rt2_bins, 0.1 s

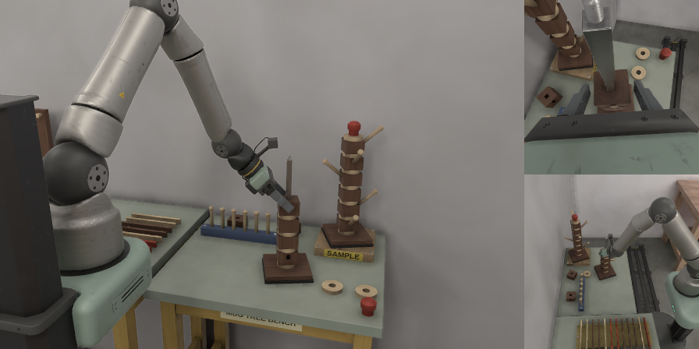R 482 -301 931, 22 -66 -72, -95 -31 0, 73. Base. Camera -635 -524 1391, 92 24 -32, 25 -97 1

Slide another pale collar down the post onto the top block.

0 124 137 133 128 128 128 87 128 128 128
